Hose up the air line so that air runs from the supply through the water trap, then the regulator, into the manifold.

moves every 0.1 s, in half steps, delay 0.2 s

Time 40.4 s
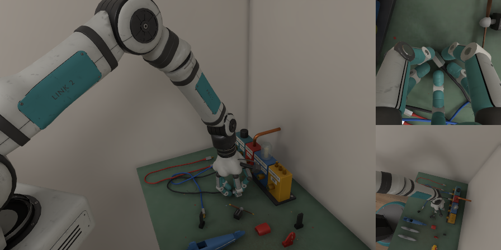C530 R521666421514599498401514507028t500477647i521493646m513518647r487518646l479493646e467523378

Rt500501499i498501500m498498500r502498500l503501500
R501508497499500498500t500501499i496501500m497497500r502497500l505501500
R503506497498500496500m497498501r502497501l505502500
R503502497i496501500m498498501r502498501l505502500
R503498497i496502500m498497501r502498501l505502500
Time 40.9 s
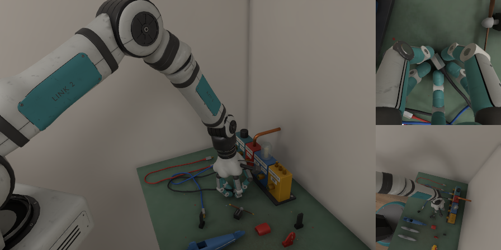C530 R521667421514599498401515507025t500476647i519494646m512515646r489515646l481494647e468524379

R503498497i496502500m501501500r502497500l505502500
R503496497501500497500i496502500r499500500l505502500
R501492497i499500500m500499500r500499500l502500499
R499488498499500494500t500508497i490503494m492490495r507491494l511503493
R497484499498500486500t500514493i480506487m487482488r513483488l520506486
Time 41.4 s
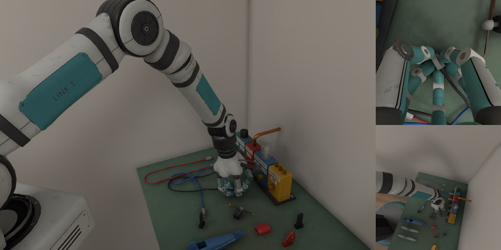C530 R522666421516599498401516507023t500477647i515496647m511515646r490513647l487496648e467523378

R495482498498500481500t500518490i475508482m483478482r516479482l525508481
R495484498499500483500t500514492i474509481m483479481r517479481l526510480
R497488499500500489500i475510481
R500494500499500494500i475510480m483480481l526511479
R499498498501500497500
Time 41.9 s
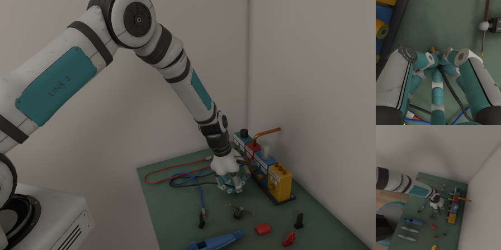C530 R522663421527596497404527507008t500488641i511495645m509509645r492508645l490495645e464520379

R499498498
hold
hold
R497480497500496496500
R494460496500492489500
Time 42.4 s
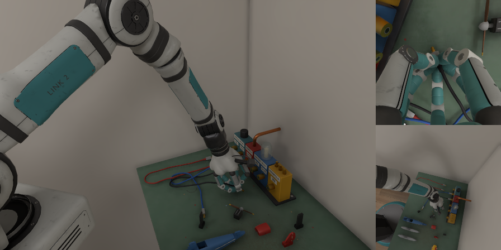C530 R522662421529596497405530507007t500489641i511495645m509509645r492508645l491495645e463519379

R492442497501488482500
R491436500501484478500
R493448503500482476500
R496466506501482473500
R499486512502484475500
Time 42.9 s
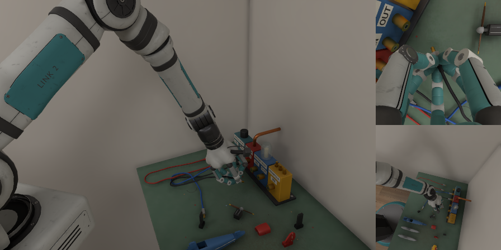C530 R521652421540591501409540499007t500489641i511495645m509509645r492508645l491495645e458510377

R500500515503484477500
R501512517505482476500
R502516519506482473500
R505522520506482473500
R511528524506482473500
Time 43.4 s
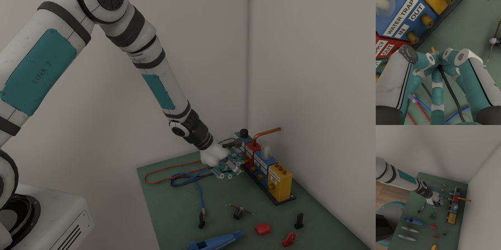C530 R521648424559580510421560486007t500489641i511495645m509509645r492508645l491495645e454509379

R513532520505484478500
R515530515506488484500
R512522508504492489500
R507510501
hold
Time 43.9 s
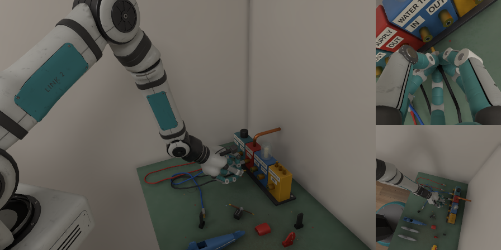C530 R525656431572565524438576479007t500489641i511495645m509509645r492508645l491495645e457521386

R499498498
hold
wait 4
R510498502502498499500
R518498505501498497500
R520500504
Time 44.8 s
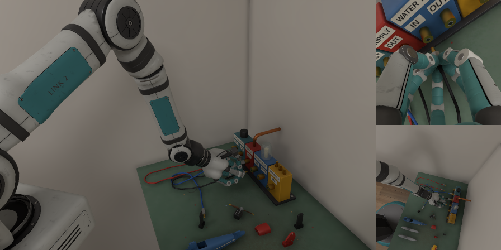C530 R525657431573564524439577479007t500489641i511495645m509509645r492508645l491495645e458522386

R514498502
R512498501
R510498502
R512498503
R518496505
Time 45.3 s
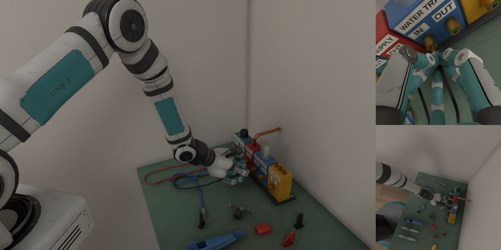C530 R529657432573563525440577478007t500489641i511495645m509509645r492508645l491496645e460524386

R520494506r517480481
R523494507i475509481l527510479
R528494509
R533492509
R531492510
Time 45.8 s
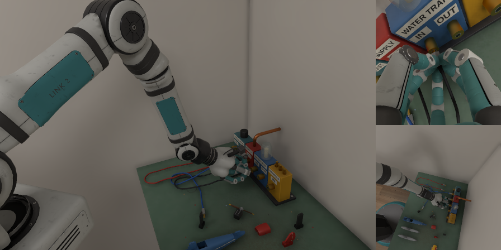C530 R531657433573564525440577478007t500490641i511496645m509510645r492508645l491496645e460524385

Rm483478481
hold
R524496509503500497500
hold
hold
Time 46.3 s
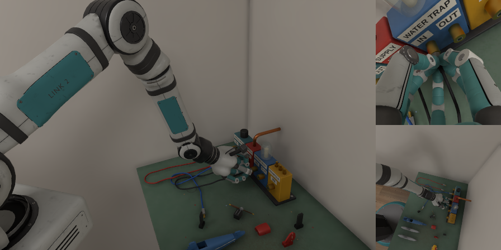C530 R532657433572564525440576478007t500491640i511497645m509510645r492509645l491497645e461524385

R513496505
R503498501
R497498499
R492498497
R492498497
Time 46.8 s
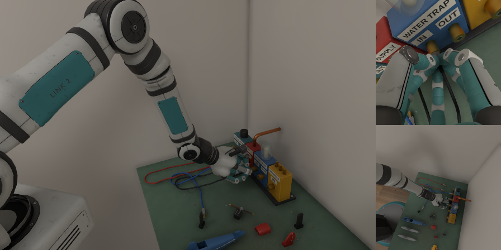C530 R532657433573564525440577478006t500490641i511496645m509509645r492508645l491496645e461524385

R494498496i474510480
hold
hold
R497498497t500507496i477509483m484483484r515483485l524509482
R499498498t500500501i489505492m491493493r508494493l511505491
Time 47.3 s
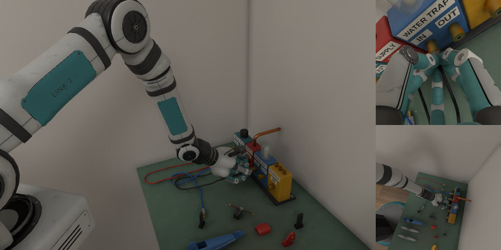C530 R531657433573563526441578479006t500490641i511495645m509508645r492507644l491496646e460524385

Rt500492504i504500499m500505500r498506500l495499499
Rt500489505i510498501m503510502r495511502l489498501
R497500497i510498502m504510502r495512503l488497502
R495496498m504508502
R489480496501504502500i503499501m502503501r499503501l497499501
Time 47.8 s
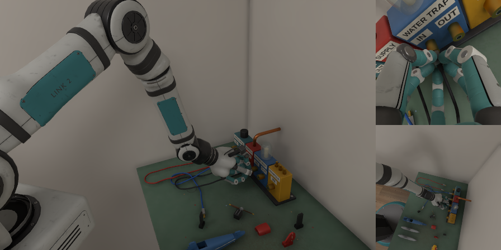C530 R531657433573563526441578479020t500481646i517494645m511514646r489514645l484495646e460524385

R486458493501508502500r500499500
R478434490503514503500m499499500r500499500
R470422487505524506500
R467440484507534510500
R466468482508544514500
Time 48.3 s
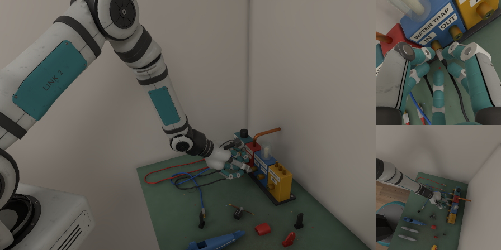C530 R527647431574564521438577485028t500478647i521493647m513518647r487518647l479493647e456517384

R468490482508548514500
R470496483508550514500
R471500480509550516500
R471500480509550516500
R470500478508548514500
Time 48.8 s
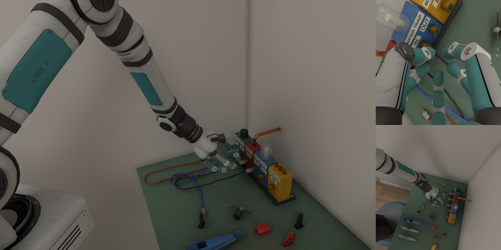C530 R519641427569572497429569518028t500478647i521493647m513518647r487518647l479493647e448509383

R471500480508548514500
R473500479509550516500
R473500479509550516500
R473498479509548516500
R472498477508548514500
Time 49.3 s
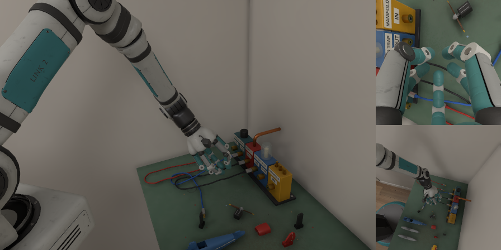C530 R511642421552582476438556554028t500478647i521493647m513518647r487518647l479493647e447509384

R472498477508548514500
R470502478509548516500
R473504479511550515500
R471510476510550513500
R467528475508546514500
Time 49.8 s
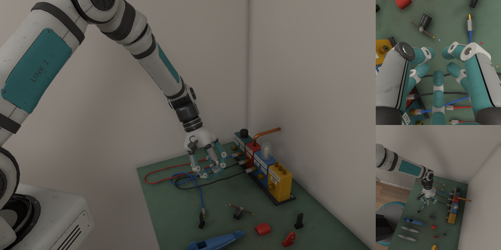C530 R502642415528589465462544581028t500478647i521493647m513518647r487518647l479493647e449508382

R466544474508542514500
R472546477507532510500
R479538483505522506500
R487522490
R496506495501504502500
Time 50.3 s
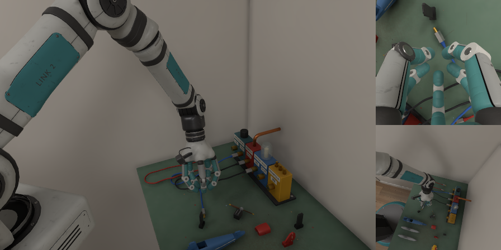C530 R494652410505594465490535593028t500478647i521493647m513518647r487518647l479493647e454511381

R499498498
hold
Rt500502500i498501500m499498500r501498500l503501500
R499506498496500500500t500505500i495502500m497495500r503496500l506502500
R501516497493500499500t500505500r503496500
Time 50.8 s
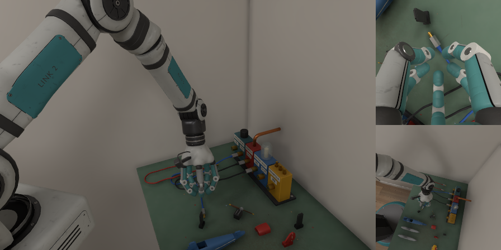C530 R493654409503594466493534594028t500478647i521493647m513518647r487518647l479493647e455513382

R501524497491500500500t500505500i495502500m496495500r503495500l506502500
R502526499493500499500t500505500i495502500m497495500r503495500l505502500
R501526497496500500500t500501500i498501499m499498499r501498499l502501499
R501524497497500499500t500509495i487504493m492489492r508489493l514504492
R499522498t500502500i498500500m499499500r502498500l501500500
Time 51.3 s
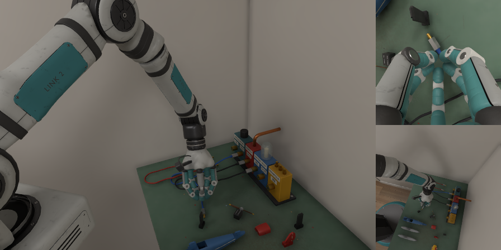C530 R493659409503592460493540591013t500486647i515495647m508511647r491512647l487496647e456518385

R499524498t500504498i494502497m496495497r504495497l507502497
R499520498t500501499i498501499m498498499r501498499l503501499
R501518497t500500501i500500501m501501501r500500501l499500501
R511510504t500500501
R520502511l499500500
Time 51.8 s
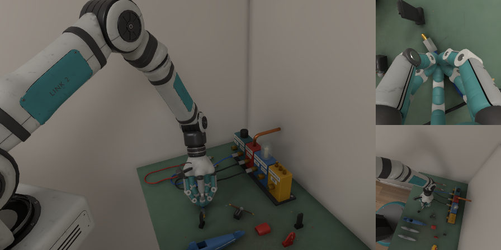C530 R493665409503591459493541591007t500488646i511496645m506508646r493509646l490497646e457524387

R525500513
R525498513m499502501
R517490510m499503501
R508480503t500500499i500501499m499504500r499501499l499500500
R499466498t500496499i504499499m502506500r497504499l495499500
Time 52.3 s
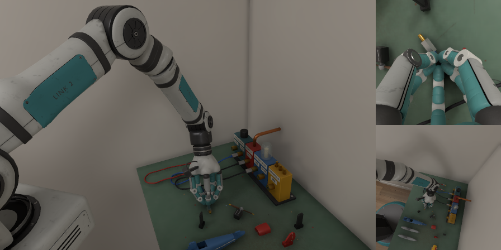C530 R498666412503591459493541591009t500487647i512495647m508509647r493510647l488496647e459527388

R498456496t500493500i507498500m505507500r495506500l492497500
R499456498504492500500t500492500i508497500m505506500r495507500l492497500
R499462498510484502500
R499470498510482502500i503499500
R499478498507486501500
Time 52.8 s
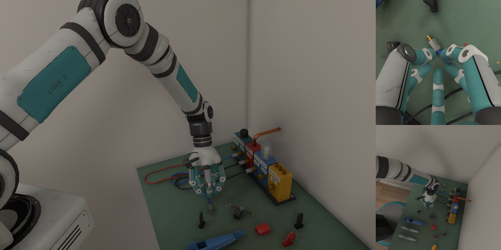C530 R499657412505592462490539592024t500479647i519494646m512517647r488516646l481494646e458521385

R499488498504492500500
hold
hold
hold
R500508491505502502500
R503518483512504503500
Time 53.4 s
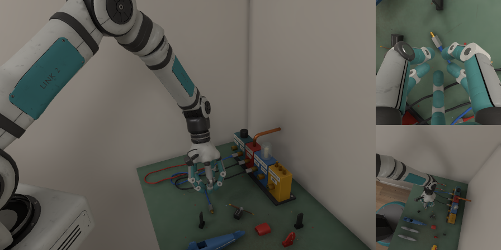C530 R499653412507594467481534592028t500478646i520493646m513518647r487518646l479493647e456514382

R506530473521504504500
R504536470523504503500
R503536472521504504500
R502532479516504502500
R501526488509502500500
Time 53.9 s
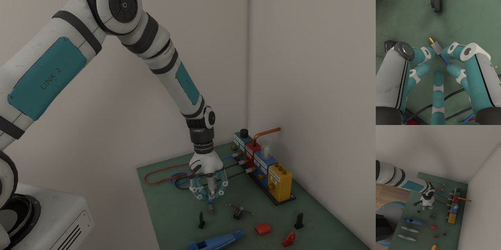C530 R500659408504598478483522596028t500478646i520493646m513518647r487518646l479493647e460514379

R500520496
R499516498
R499516498
R499514498
Rt500501500i499501500m499500501r500500501l502501500
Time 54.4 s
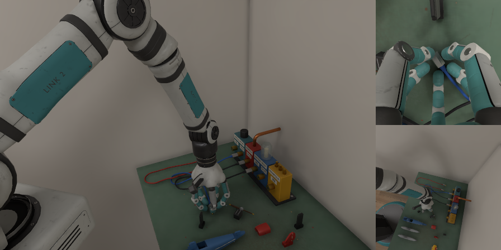C530 R500666405503599486485515598028t500477647i520493646m513518647r487518646l479493647e463516377

Rt500501500i496502500m498499501r502498501l505502500
R499506494496500502500m498499501
R498504490t500501499i495501500m497498501r502498501l505502500
R498502490i495501500m497498501r502497501l505502500
R498500490i495501500m499499501r502497501l505502500
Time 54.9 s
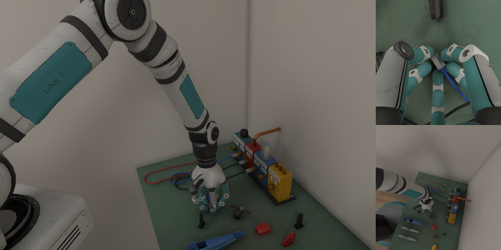C530 R500667406502599486485515598025t500476647i518494647m512515646r489515646l483494647e463517378

R499498492497500499500i495502500m501501500r502498500l506502500
R499494494495500498500i498501499m499499499l502500499
R498488496493500499500t500508496i488504492m492489493r507490493l512504492
R500484500486500498500t500516492i478507484m486481486r514481485l522507484
R498480501479500498500t500519489i473509479m483477480r517477479l527509478
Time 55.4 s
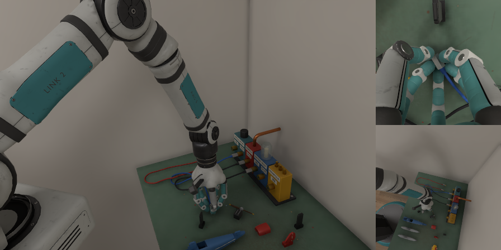C530 R500666404503599484485517597022t500477646i514496648m511515647r490513647l487496648e463516377

R498486501483500497500t500513493l527510479
R500490500490500498500t500509495i474510480
Ri475509481m483483483r517483483
hold
hold
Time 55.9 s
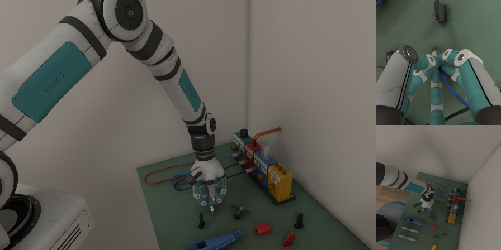C530 R500663404505596471485529595004t500491640i510496644m509506643r491506643l491496645e461517380

R502484499497494499500
R506466499493486499500
R512446501488476499500
R516436502487468499500
R518436501486466498500
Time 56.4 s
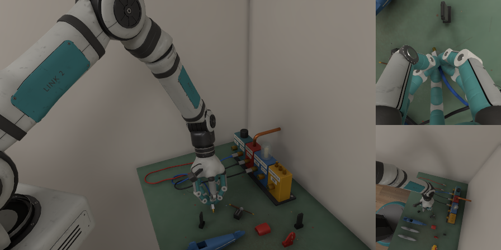C530 R501659404506595469481532593004t500491640i510496645m509506643r491505643l491496645e460515380

R519446498487466495500
R521464497486464493500
R522482495487464490500
R524496494488464488500
R525502493490466487500
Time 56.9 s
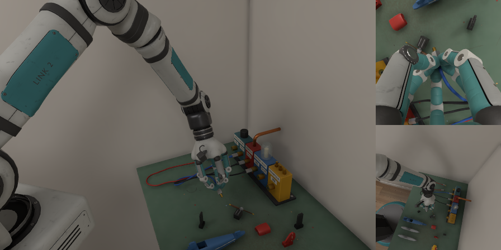C530 R507645404522589461453545576004t500491640i510496645m509506643r491505643l491496645e454509379

R525506491490466487500
R523508492490466487500
R523506492490466487500
R524506494490464487500
R525506491489464485500
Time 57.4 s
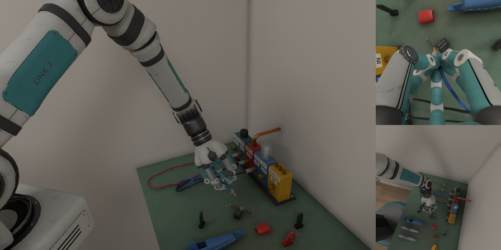C530 R514646403542583462439556556004t500491640i510496645m509506643r491505643l491496645e453510380

R525506491489466485500
R525506491490466487500
R524508489490464487500
R525506491490464487500
R525506491490466487500
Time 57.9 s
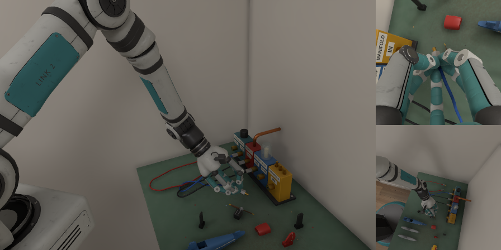C530 R522648402564572473433570526004t500491640i510496645m509506643r491505643l491496645e454512381

R525506491490466487500
R526506490490464487500
R526506490489464485500
R525506491489464485500
R519512498492464486500
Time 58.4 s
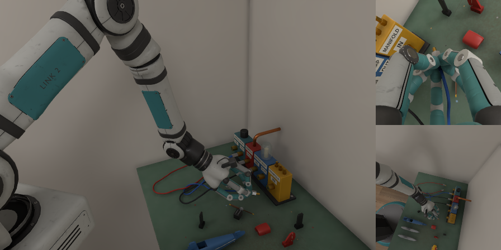C530 R528649400577563487437577500004t500491640i510496645m509506643r491505643l491496645e458514381

R516518511493464485500
R507524521496466486500
R500528529499468487500
R496524526501474488500
R497518519500482491500
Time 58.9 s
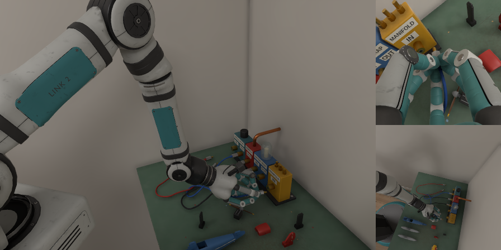C530 R533654403585551512453584474004t500491640i510496645m509506643r491505643l491496645e465524381

R498508510
hold
hold
hold
R511498500503496497500
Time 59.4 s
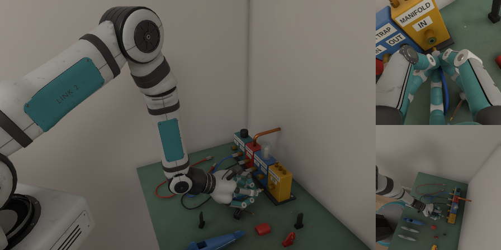C530 R533657407586547521460587470004t500491640i510496645m509506643r491505643l491496645e467528382

R518500501502494495500
R518500501502496495500
R514498502501498497500
R512496503
R512498503
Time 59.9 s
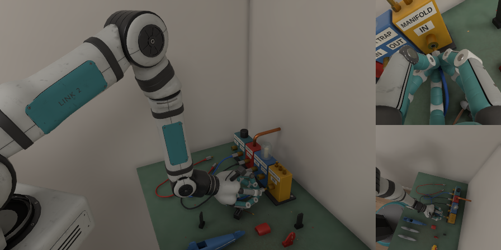C530 R536658408587544524464588470004t500491640i510496645m509506643r491505643l491496645e469530381

R512498503
R517496503
R520494506
R523494507
R528492509
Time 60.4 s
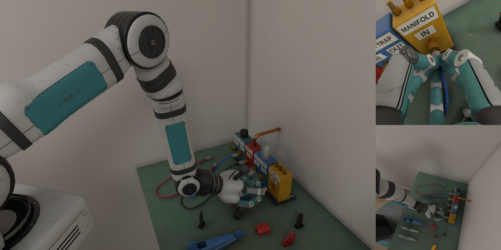C530 R538658409586544524463588469004t500491640i510496645m509506643r491505643l491496645e470530380

R533492509
R527494507
hold
hold
R515496504
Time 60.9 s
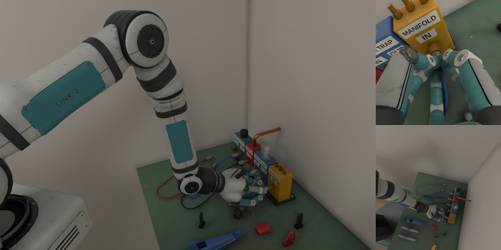C530 R540657409586545524463587469004t500491640i510496644m509506643r491505643l491496645e470530379

R504498500
R497498497
R491498495
hold
R493498494m483483483
hold
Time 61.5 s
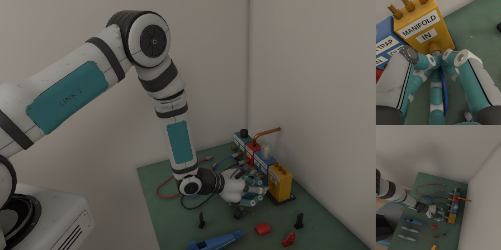C530 R539657409586544524464588470004t500491640i510496645m509506643r491505643l491496645e470530380

hold
R497498497t500505497i478508483m485485485r515485485l523509482
R499498498t500498502i490504493m492495494r508495494l511505492
Rt500490505i505499500m501507501r499507501l495500499
Rt500488506i511497502m504511503r495512503l489498501
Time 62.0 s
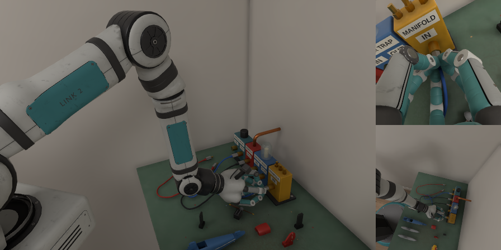C530 R539657409587544524464588470004t500491640i510496645m509506644r491505644l490496645e470530380

Ri512497502m504512503r495513503l488497501
R496496495i508498502r496512503l491497502
R491480495498500501500t500498501i503499501m501503501r498509502l497499501
R485460496496502500500
R474434496491504500500
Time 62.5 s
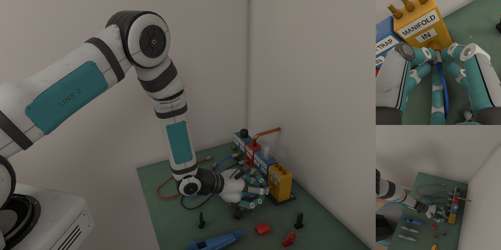C530 R539657409587544524464588470027t500479646i521493647m513518646r486517646l479493646e470529379

R467422504487506499500i499500500r501500500
R456438535477508502500r501497499
R447468568468510508500r501496499
R442490590471512518500r501496499
R443496593478514525500
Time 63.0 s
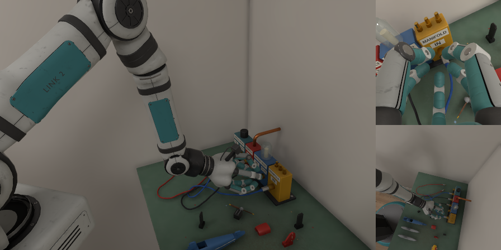C530 R532642411587547516462584461031t500478647i521493647m513518647r486522647l479493647e459515380

R445498588487512530500
R447498583493510534500
R451498577501508537500
R456498572506504539500
R460498568510502537500
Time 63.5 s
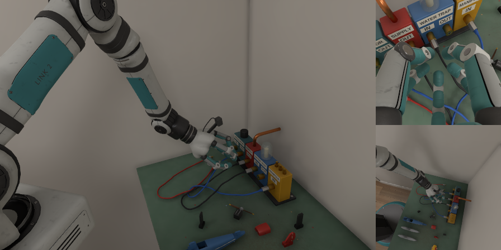C530 R517642434575566497441565453028t500478647i521493647m513518647r487518646l479493647e445513388

R461500566512500536500
R459506564516498535500
R457516565517494534500
R456532563516492530500
R460544557513494525500
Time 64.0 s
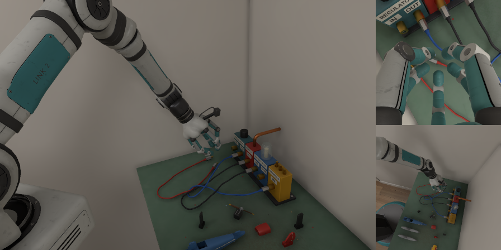C530 R503643455547588505421545459028t500478647i521493647m513518647r487518646l479493647e443514390

R469544543510496517500
R478532525507496510500
R489516509502498505500
hold
hold
